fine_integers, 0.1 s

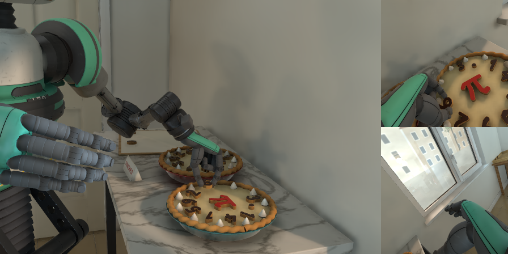R 420 -284 327, 35 85 -39, 93 -35 7, 96, tips 15 -12 123, 21 106 124, 4 106 125, -13 107 122, -28 104 102. L 422 243 71, 9 -11 -99, -75 -67 1, 10, tips 14 -30 124, 15 -65 125, 6 -44 63, -10 -42 56, -22 -41 52. Base. Camera 704 -653 473, -34 90 -27, 93 36 3
41978,-28440,32677,-17999,-13050,-12574,9600,1495,-1202,12307,2111,10564,12424,395,10632,12533,-1254,10667,12163,-2813,10436,10223,42204,24322,7069,28031,-12555,1900,1000,1435,-2984,12391,1514,-6522,12504,622,-4444,6337,-1041,-4248,5645,-2154,-4133,5176,0,0,0

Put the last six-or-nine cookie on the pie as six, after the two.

41981,-28429,32676,-18000,-13049,-12573,9600,1492,-1200,12307,2112,10562,12425,393,10631,12533,-1256,10666,12164,-2814,10435,10224,42195,24410,6541,27997,-12533,1930,0,1436,-3629,12244,1609,-5781,12343,620,-4451,6337,-1063,-4275,5597,-2072,-4048,5207,4,-9,2
